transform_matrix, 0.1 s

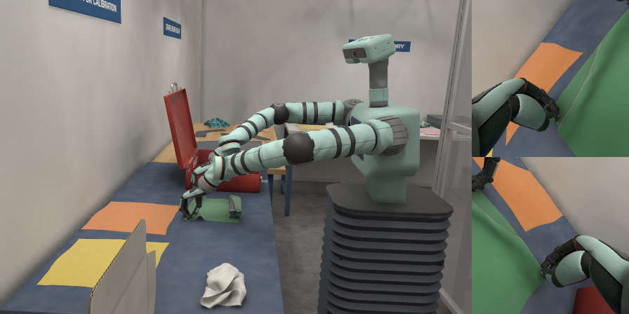R 660 -5 38, 4 1 -100, 99 16 4, 0, tips 13 37 102, 18 47 104, 4 45 104. L 663 194 11, 3 0 -100, -99 12 -3, 0, tips 13 -37 102, 17 -46 104, 4 -45 104. Base. Camera 457 1514 528, 5 -97 -23, -100 -6 4
right matrix: -0.164 0.986 0.040 0.660 0.986 0.164 0.009 -0.005 0.002 0.041 -0.999 0.038; gripper: 0.000; thumb: 0.013 0.037 0.102; index: 0.018 0.047 0.104; middle: 0.004 0.045 0.104
left matrix: -0.120 -0.992 0.026 0.663 -0.993 0.120 -0.002 0.194 -0.002 -0.026 -1.000 0.011; gripper: 0.000; thumb: 0.013 -0.037 0.102; index: 0.017 -0.046 0.104; middle: 0.004 -0.045 0.104
base: 0.000 0.000 0.000

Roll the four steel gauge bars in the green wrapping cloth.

right matrix: -0.164 0.986 0.040 0.660 0.986 0.164 0.009 -0.005 0.002 0.040 -0.999 0.037; thumb: 0.014 0.041 0.101; index: 0.017 0.042 0.103; middle: 0.004 0.045 0.103
left matrix: -0.120 -0.992 0.026 0.663 -0.993 0.120 -0.002 0.194 -0.002 -0.026 -1.000 0.010; thumb: 0.013 -0.039 0.101; index: 0.017 -0.043 0.103
